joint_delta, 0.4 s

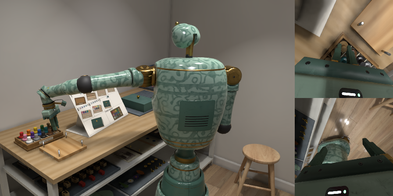R joints 1 0 -4 100 38 -116 43, 351 -215 691, 0 0 -100, 0 -100 0, 110. L joints 104 109 -118 56 135 -98 49, 118 745 904, -5 -19 -98, -96 28 0, 17. Torso joints 339. Base. Camera -1333 388 1573, 94 -11 -32, -11 -99 2

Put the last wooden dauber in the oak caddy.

L503499491498501508494484 B500500500
